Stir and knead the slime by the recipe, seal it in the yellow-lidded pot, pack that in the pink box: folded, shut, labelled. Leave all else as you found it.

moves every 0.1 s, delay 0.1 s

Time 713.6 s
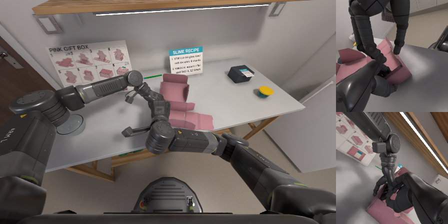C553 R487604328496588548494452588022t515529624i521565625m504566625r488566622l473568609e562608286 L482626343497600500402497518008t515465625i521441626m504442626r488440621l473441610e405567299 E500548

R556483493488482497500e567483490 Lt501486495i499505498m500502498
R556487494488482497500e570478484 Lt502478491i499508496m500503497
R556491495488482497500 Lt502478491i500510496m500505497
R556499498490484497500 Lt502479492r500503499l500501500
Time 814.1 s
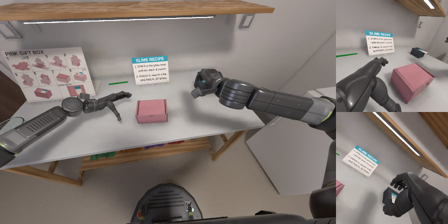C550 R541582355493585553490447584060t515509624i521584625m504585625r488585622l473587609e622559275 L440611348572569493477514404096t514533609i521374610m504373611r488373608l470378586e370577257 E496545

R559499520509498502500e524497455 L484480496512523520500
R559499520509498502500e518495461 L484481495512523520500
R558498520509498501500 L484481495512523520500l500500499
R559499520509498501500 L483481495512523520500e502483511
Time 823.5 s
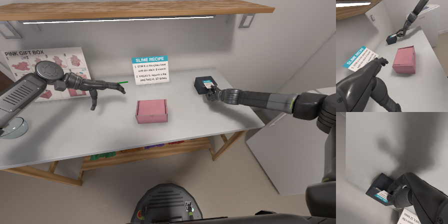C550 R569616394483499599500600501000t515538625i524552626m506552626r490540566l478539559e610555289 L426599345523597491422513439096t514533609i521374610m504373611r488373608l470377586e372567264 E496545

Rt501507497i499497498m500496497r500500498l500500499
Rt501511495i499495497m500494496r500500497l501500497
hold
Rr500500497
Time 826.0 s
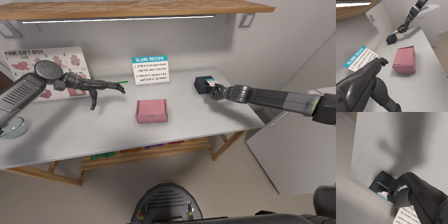C550 R570606385483500599500600500000t515540624i524551625m507551625r490543556l478542551e617551282 L426599345523597491422513439096t514533609i521374610m504373611r488373608l470377586e372567264 E496545

R490473459490501498500e511479482
R485473454486500498500e509477484
R484476455486500498500e506481487 Le500499500
R489485470491500498500
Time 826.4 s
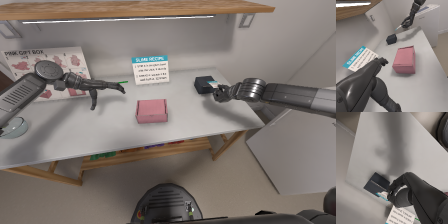C550 R565595365484517597503599483000t515540624i524551625m507551625r490543556l478542551e623543272 L426599345523597491422513439096t514533609i521374610m504373611r488373608l470377586e372567264 E496545

R495494489496500499500
hold
hold
hold
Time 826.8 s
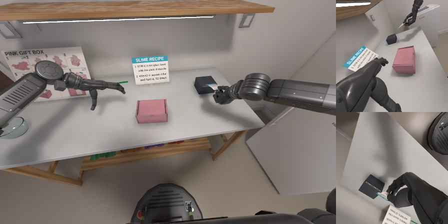C550 R564594363484521597504598480000t515540624i524551625m507551625r490543556l478542551e623542272 L426599345523597491422513439096t514533609i521374610m504373611r488373608l470377586e372567264 E496545

hold
Lt501500501i500501501
Lt501496504i501505505m500503503r500509504l500502502
Lt503490509i502512510m501510508r499542508l500518513
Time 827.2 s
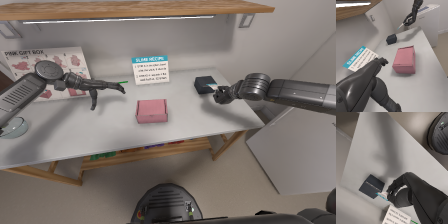C550 R564594363484521597503598480000t515540624i524551625m507551625r490543556l478542551e623542272 L426599345523597491422513439096t515532611i521375612m504373612r488374608l470378587e372567264 E496545

Lt498483512i503515511m502516512r501578485l505559516
Lt501484510i502515509m502514510r502574463l508578489
Lt501489505i501511505m501512507r502544453l508562460
Rt502510497r500501500 Lt500495502r501513469
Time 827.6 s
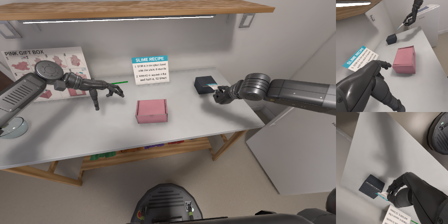C550 R564594363484521597503598480000t515540624i524551625m507551625r490543556l478542551e623542272 L426599345523597491422513439096t516515622i524392623m506390624r489458580l478457583e372567264 E496545

Lr501502488l501505480
Lr501500496l501500497
R487499496 L510498503502503501500t500494501i500509501m500506500l500500497
R464499490499501500500 L527497511506508501500t500495501
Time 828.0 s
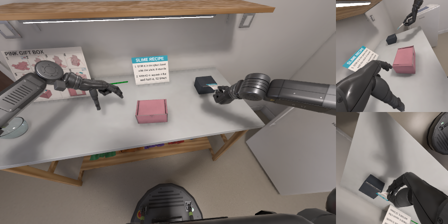C550 R562594362484520597503598480000t515540624i524552625m507551625r490543556l478542551e622541273 L428599345523597491421513441096t515512623i524397624m506394625r490460567l479461562e372567265 E496545

R446500485498502500500e474489535 L541497518510511501500t500494501i500508501
R441501484498503500500e465488541 L545497520511512501500t500494501i500506500m500505500
R440500484498503500500e459489542 L546497519511513502500i500506500m500505500
R439499483498502500500e454491541 L546496519511513502500i500505500m500505500
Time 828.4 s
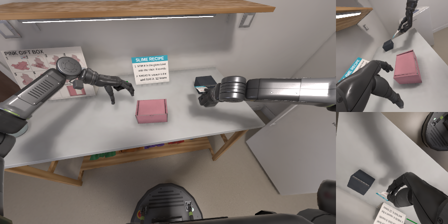C550 R539594356488523596503597477000t515540624i524552625m507551625r490543556l478542551e609537288 L445598354520598501411519457085t515505624i524407625m506402625r490460566l478461560e381569276 E496545

R440499483498502500500e450491538 L536496514509510501500t500499500i500506500m500505500
R441500483498502500500e445493535 L518498506i500506500m500505500
R440501484499502500500e441495531 Lt500500499i500506500m500505500
R440502485499502500500e438500527 Lt500497499i500506500m500505500
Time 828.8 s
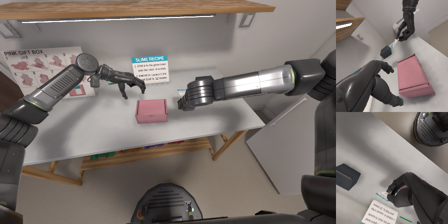C550 R514595350491526596502597474000t515540624i524552625m507551625r490543556l478542551e586534303 L455598358519598507408521467077t515503625i524414625m506408625r490460566l478461560e387569282 E496545

R446505487498502500500e444504521 L499499499500500500500t500496500i500506500m500505500
R457507491499501500500e455504514 Lt500495500i500505500m500505500
R465509494 Lt500494500i500505500m500505500
R469511495 Li500505500m500505500
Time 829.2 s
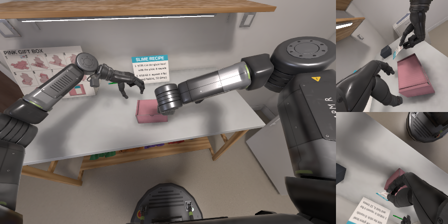C550 R495598346493527596502596473000t515540624i524552625m507551625r490543556l478542551e566535309 L455597358520598507408521467065t515497624i524421625m506414625r490460566l478461560e388569282 E496545

R469512496 Lt500495500i500505500m500505500
R469513497 Lt500495500i500505500m500505500
R476510497 Lt500495500i500505500m500505500
R489504498 Lt500495500i500505500m500505500
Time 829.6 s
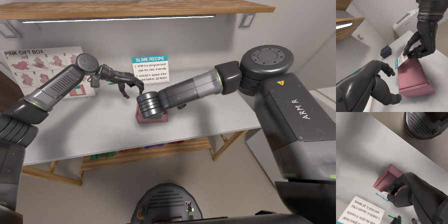C550 R483603345493527596502596473000t515540624i524552625m507551625r490543556l478542551e554540311 L455598358520598507408521467053t515491624i524427625m506420625r490460566l478461560e388569282 E496545

R498500499 Lt500495500i500504500m500505500
Lt500495500i500504500m500505500
Lt500495500i500504500m500505500
Lt500495500i500504500m500505500
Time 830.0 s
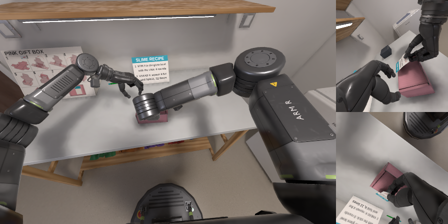C550 R482604345493527596502596473000t515540624i524552625m507551625r490543556l478542551e553541312 L455598358519598507408521467041t515486624i524432625m506426625r490460566l478461560e388569282 E496545

R501499499 Lt500495500i500505500m500505500
Lt500495500i500505500m500505500
Lt500495500i500505500m500505500
Lt500495500i500505500m500505500
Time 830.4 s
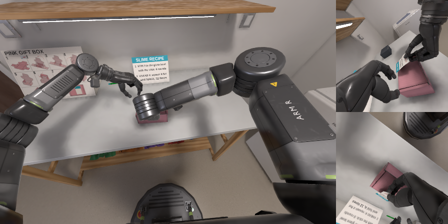C550 R482604345493527596502596473000t515540624i524552625m507551625r490543556l478542551e553541312 L455598358520598507408521467030t515480624i524438625m506432625r490460566l478461560e388569282 E496545

Lt500495500i500505500m500505500
Lt500495500i500505500m500505500
Lt500495500i500505500m500505500
Lt500495500i500505500m500505500
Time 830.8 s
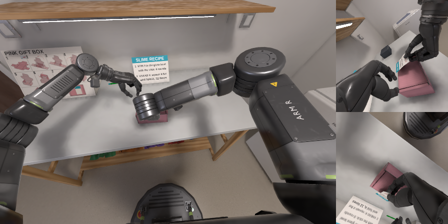C550 R482604345493527596502596473000t515540624i524552625m507551625r490543556l478542551e553541312 L455598358520598507408521467018t515474624i524444625m506438625r490460566l478461560e388569282 E496545

Rt502511496i498496499m499495498 Lt500495500i500505500m500505500
Lt500494500i500504500m500505500
Lt500495500m500505500
Lt499495500m500505500
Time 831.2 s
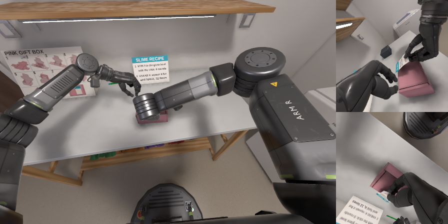C550 R482604345493527596502596473000t515541624i523553626m506551625r490543556l478542551e553541312 L455598358520598507408521467008t516469625i524448626m506443626r490460566l478461560e388569282 E496545

L502499499t499495500m500505500
R501502499 L512501500t500494500
R502505499 L524505500t500494500
R502507498t502510496i499494498 L531507501t500494500
